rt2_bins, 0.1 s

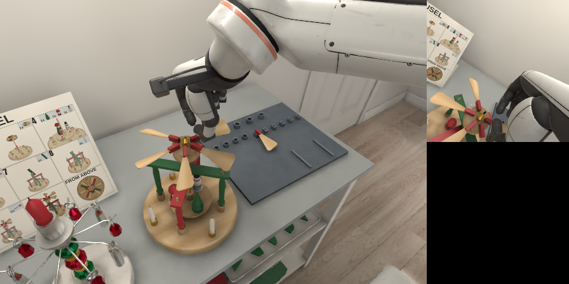R 566 208 279, 4 -3 -100, 99 -11 4, 2, tips 24 50 155, 26 84 157, 9 62 105, -14 57 94, -30 55 85. Base. Camera 188 417 644, 61 -40 -68, -55 -84 1

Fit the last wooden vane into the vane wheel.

0 132 120 132 128 128 117 252 128 128 128 128 128 128 128 128 128 128 128 128 128 128 128 128 128 128
